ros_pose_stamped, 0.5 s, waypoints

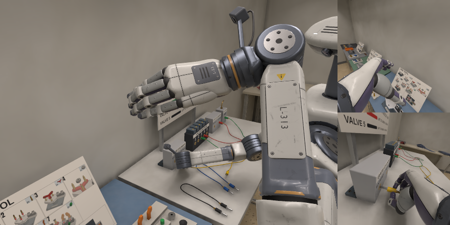R 635 -144 35, 44 -24 -87, -8 -97 23, 3, tips 18 34 106, 18 58 108, 6 45 64, -10 43 56, -22 42 51. L 343 434 615, 73 -16 -67, -41 -88 -24, 96, tips 15 12 123, 21 -106 124, 4 -106 125, -13 -107 122, -28 -104 102. Base. Camera 71 803 773, 52 -77 -37, -83 -56 -1
right_pose: {position: {x: 0.6351, y: -0.1445, z: 0.0348}, orientation: {x: 0.966, y: -0.015, z: 0.229, w: 0.120}}
right_gripper: {position: 0.0026}
right_thumb: {thumb_x: 0.0183, thumb_y: 0.0340, thumb_z: 0.1064}
right_index: {index_x: 0.0183, index_y: 0.0579, index_z: 0.1079}
right_middle: {middle_x: 0.0065, middle_y: 0.0453, middle_z: 0.0636}
right_ring: {ring_x: -0.0099, ring_y: 0.0430, ring_z: 0.0562}
right_little: {little_x: -0.0221, little_y: 0.0418, little_z: 0.0513}
left_pose: {position: {x: 0.3426, y: 0.4336, z: 0.6151}, orientation: {x: -0.879, y: 0.245, z: -0.407, w: 0.024}}
left_gripper: {position: 0.0960}
left_thumb: {thumb_x: 0.0150, thumb_y: 0.0120, thumb_z: 0.1231}
left_index: {index_x: 0.0211, index_y: -0.1056, index_z: 0.1242}
left_middle: {middle_x: 0.0040, middle_y: -0.1062, middle_z: 0.1253}
left_ring: {ring_x: -0.0126, ring_y: -0.1069, ring_z: 0.1215}
left_little: {little_x: -0.0282, little_y: -0.1044, little_z: 0.1022}
base: {forward: 0.0000, left: 0.0000, turn_left: 0.000}

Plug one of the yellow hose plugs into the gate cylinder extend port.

right_pose: {position: {x: 0.6373, y: -0.1449, z: 0.0343}, orientation: {x: 0.966, y: -0.016, z: 0.229, w: 0.119}}
right_gripper: {position: 0.0000}
right_thumb: {thumb_x: 0.0191, thumb_y: 0.0393, thumb_z: 0.1041}
right_index: {index_x: 0.0190, index_y: 0.0535, index_z: 0.1057}
right_middle: {middle_x: 0.0065, middle_y: 0.0453, middle_z: 0.0637}
right_ring: {ring_x: -0.0099, ring_y: 0.0432, ring_z: 0.0560}
right_little: {little_x: -0.0218, little_y: 0.0417, little_z: 0.0515}
left_pose: {position: {x: 0.3425, y: 0.4334, z: 0.6151}, orientation: {x: -0.879, y: 0.245, z: -0.407, w: 0.024}}
